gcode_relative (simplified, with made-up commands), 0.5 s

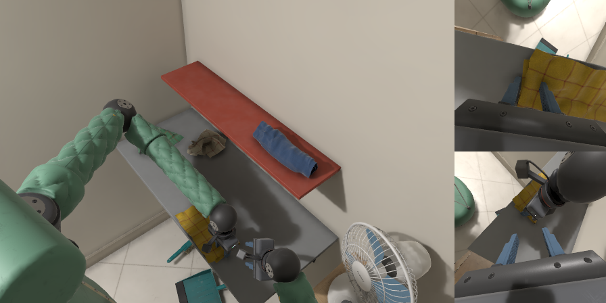R 563 58 158, 3 65 -76, 48 66 58, 49. L 544 181 21, -1 3 -100, -6 100 3, 39. Base. Camera 208 -330 1164, 39 57 -72, 82 -57 0

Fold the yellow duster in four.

T2 G91 G1 X-0.2 Y-0.1 Z-6.6
